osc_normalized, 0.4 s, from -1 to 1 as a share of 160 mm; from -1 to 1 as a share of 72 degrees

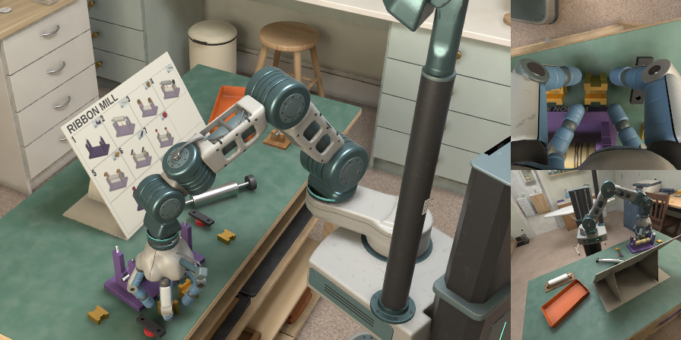R 260 481 41, 0 0 -100, 59 81 0, 54, tips 0 -37 157, 36 0 157, 0 36 157, -36 0 157. Base. Camera -579 1028 1090, 59 -55 -59, -67 -74 2

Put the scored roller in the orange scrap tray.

[0.059, -0.026, 0.423, 0.000, 0.000, 0.000, -0.41, 0.000, -0.109, 0.007, 0.115, 0.000, 0.007, 0.000, 0.115, 0.007, -0.116, 0.000, 0.007, 0.000, 0.000, 0.000]
